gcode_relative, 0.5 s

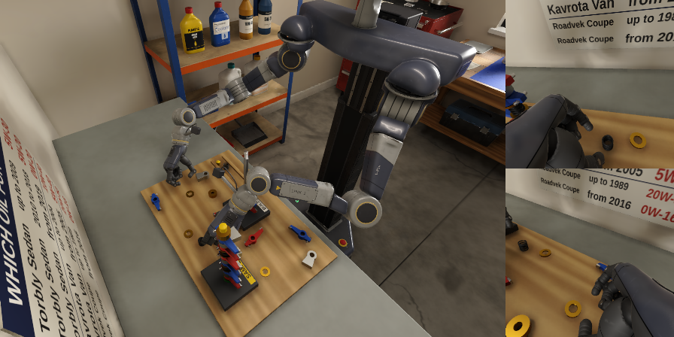R 579 -206 55, -8 46 -88, 98 18 0, 22, tips 16 21 107, 17 73 108, 6 43 74, -10 40 66, -22 39 59. L 627 46 79, 23 -41 -88, -87 -50 0, 20, tips 14 -22 124, 15 -72 125, 6 -44 74, -10 -40 66, -21 -39 60. Base. Camera 792 462 808, -43 -55 -72, -79 61 1

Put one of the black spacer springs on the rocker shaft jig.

T1 G91 G1 X0.0 Y0.6 Z0.1 A0.0 B0.0 C0.0 S21.8
T2 G91 G1 X10.3 Y-7.9 Z-17.7
